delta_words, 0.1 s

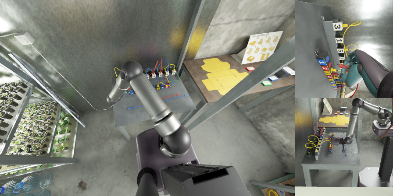R -151 745 557, 70 63 35, -30 -18 94, 0, tips 18 36 105, 18 57 108, 7 45 63, -10 43 56, -22 41 51. Base. Head -12 58. Camera 856, 0 85 53, 100 0 0

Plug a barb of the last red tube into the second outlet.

R right 24 down 1 away 32 tipnear 2 cw 2 tipright 16t504526481i507474479m500500501r500500500l500500500 B500500500
